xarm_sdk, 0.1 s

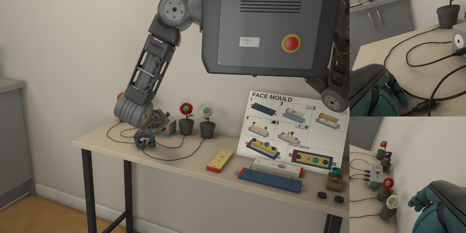R 391 -1 383, 0 0 -100, 81 59 0, 96, tips 15 -12 123, 21 106 124, 4 106 125, -13 107 122. L 437 420 -4, 33 -10 -94, -29 -96 0, 10, tips 17 -29 106, 17 -66 108, 6 -43 74, -10 -40 66. Camera -984 141 661, 94 10 -33, 11 -99 2
right.set_servo_cartesian([391.2, -1.0, 383.4, -179.7, 0.0, 126.1])
right.set_gripper_position(850)
right.move_thumb(14.9, -12.0, 123.1)
right.move_index(21.1, 105.7, 124.2)
right.move_middle(3.9, 106.3, 125.3)
right.move_ring(-12.5, 106.7, 121.6)
left.set_servo_cartesian([437.4, 420.1, -3.8, 179.8, -20.2, -17.0])
left.set_gripper_position(92)
left.move_thumb(17.1, -29.0, 106.3)
left.move_index(17.4, -65.5, 107.9)
left.move_middle(6.5, -43.1, 73.8)
left.move_ring(-9.8, -40.3, 65.9)

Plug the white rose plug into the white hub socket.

right.set_servo_cartesian([391.4, -1.1, 383.4, -179.7, 0.0, 126.0])
left.set_servo_cartesian([451.5, 415.0, -4.4, 179.8, -20.2, -17.0])
left.set_gripper_position(97)
left.move_thumb(17.1, -28.9, 106.3)
left.move_index(17.2, -65.4, 108.0)
left.move_middle(6.5, -43.2, 74.0)
left.move_ring(-9.8, -40.3, 66.0)
